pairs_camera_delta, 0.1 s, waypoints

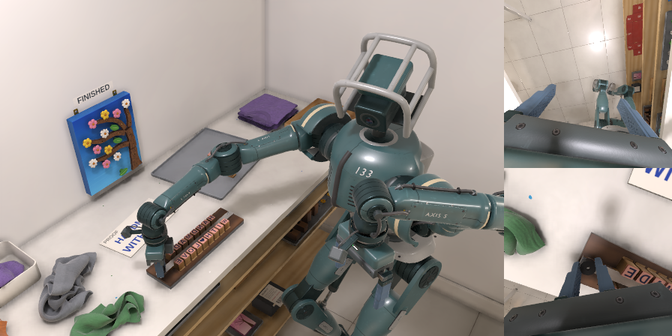R -266 295 1448, 1 81 59, -3 -59 81, 25. L 213 225 984, 1 81 59, -48 -51 71, 110. Base. Camera 1927, -1 -81 -59

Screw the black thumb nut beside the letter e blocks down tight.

R: position x=+0 y=+0 z=+0 rotation rx=-0.2 ry=+17.4 rz=+12.7 grip=-11 | L: position x=+0 y=-1 z=-1 | base forward=+0 left=+0 turn_left=+0.0
